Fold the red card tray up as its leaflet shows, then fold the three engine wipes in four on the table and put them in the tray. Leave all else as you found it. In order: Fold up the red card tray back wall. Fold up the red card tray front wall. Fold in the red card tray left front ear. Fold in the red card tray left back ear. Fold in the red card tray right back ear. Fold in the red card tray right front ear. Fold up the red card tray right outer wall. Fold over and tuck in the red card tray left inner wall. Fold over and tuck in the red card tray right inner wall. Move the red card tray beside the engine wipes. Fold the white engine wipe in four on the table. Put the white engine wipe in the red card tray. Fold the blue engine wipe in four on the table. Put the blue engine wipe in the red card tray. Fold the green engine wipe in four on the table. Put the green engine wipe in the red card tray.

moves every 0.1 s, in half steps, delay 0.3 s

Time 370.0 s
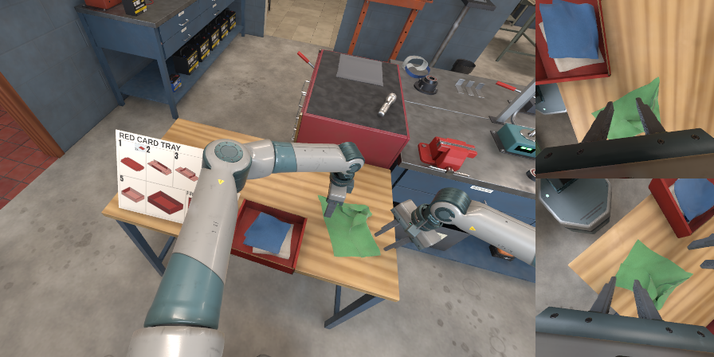C551 R608687342484598509458485590040e672607271 L568688373508600503526495597052e482606344

hold
R495500497500508500500 L499498502500504500500
R488502497497522501500 L501502512501514503500
R481506498496536503500 L504508520502522505497
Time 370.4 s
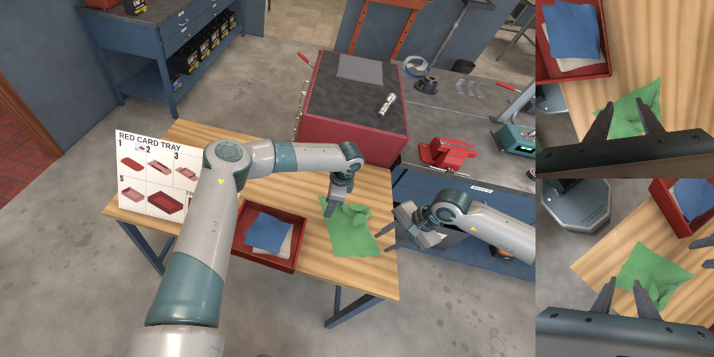C551 R608687342484598508459486590040e672607271 L568688373508600501526497597052e483606344

R476506500496542505500 L505510522502528505500
R476506500496546505500 L505510522502530505500
R476504500496546505500 L504508524502530505500
R477504498496546505500 L504508524504528506500
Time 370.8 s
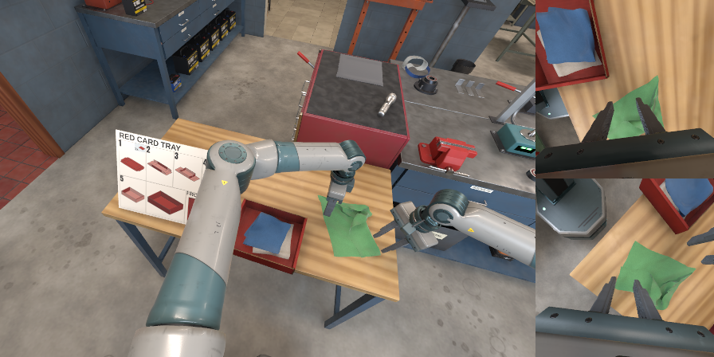C551 R606689342484598509475487596040e672608272 L568689376506600501536497593049e486607344

R476506500496544505500 L506508525504528506500
R476506500496544505500 L504508524504528506500
R476508500494546504500 L506508525502530505497
R477506498494546504500e487504514 L504508524502530505500
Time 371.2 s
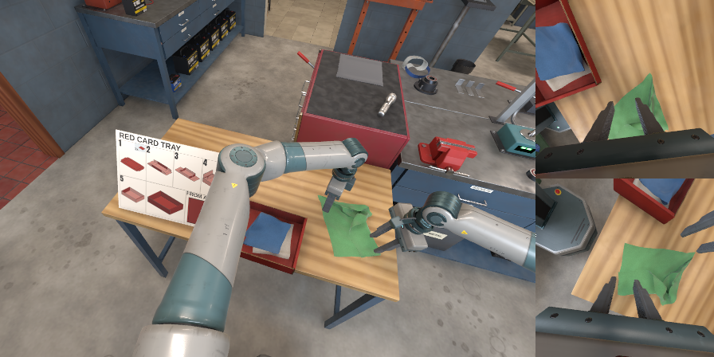C551 R602690342484598511502490599040e670609274 L570691380502600501552497586049e492608343

R477506498496546505500e488506512 L506508525504530506500
R477506498496544505500e488506512 L505508522504528506500
R475506497496544505500e488508512 L505510522505528504500
R477506498496546505500 L505512518505528504497
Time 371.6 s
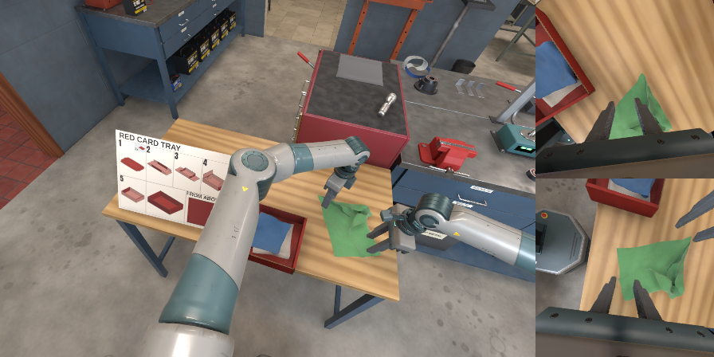C551 R598691342485598512529493595040e668610276 L571693385499600502566499575046e498610342

R476506500496546505500 L506516516505530504500
R476508500496546505497 L507516512504530502500
R476510500496544503500 L506518511504530502500
R477514502496546503500 L506518510504530502500
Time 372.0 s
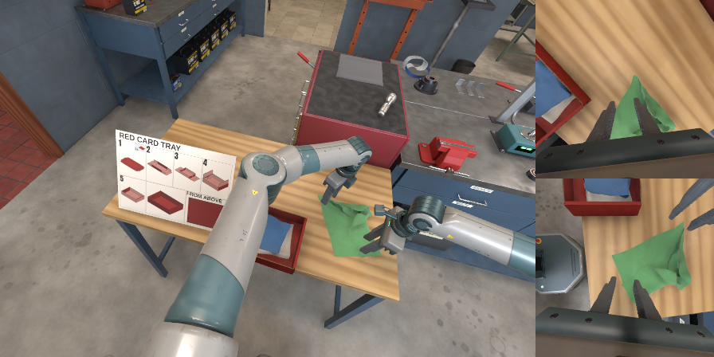C551 R594693342485598513554497584040e666611278 L572695389497600504578500562043e503611341

R476518504497546501500 L505520509505530503500
R478524505499546502500 L506520507506528501497
R476526504500546500500 L506522507504528500500
R476528504500546500500 L507520508504528500500e517512492
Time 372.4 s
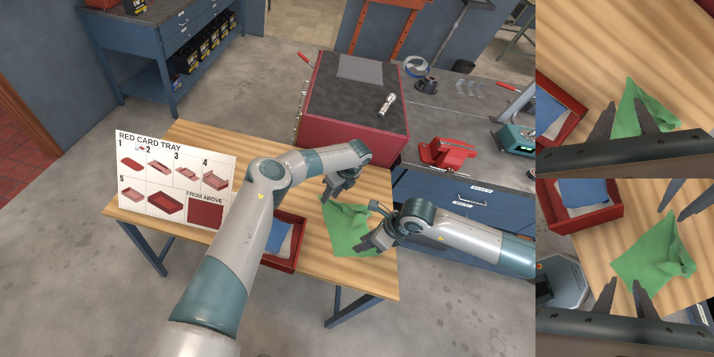C551 R590695343487598514575500566037e664614280 L574698391497600507588500547043e506614339

R475528506500546500500e473520520 L507520508504530502500
R477530507500546500500 L506518510505530503497
R477528507501546498500 L507520508504530502500
R478528505501544498500 L506520507504530500500
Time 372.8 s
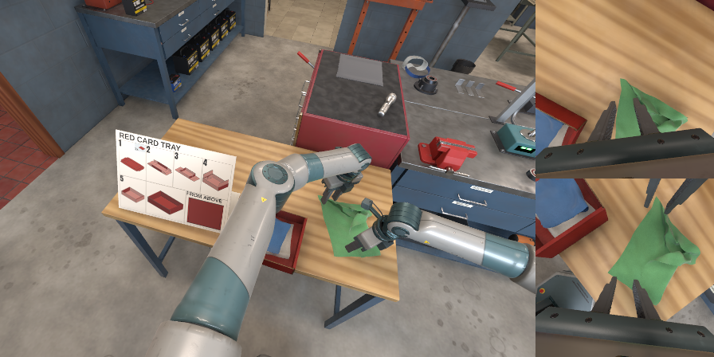C551 R586700344492598517590500543037e659618283 L575703393498599510595499531040e507616339

R476528504500544500500 L506520507504530500500
R480524504502538501500 L504516506504524500500
hold
R496504500 L501502498502506501500
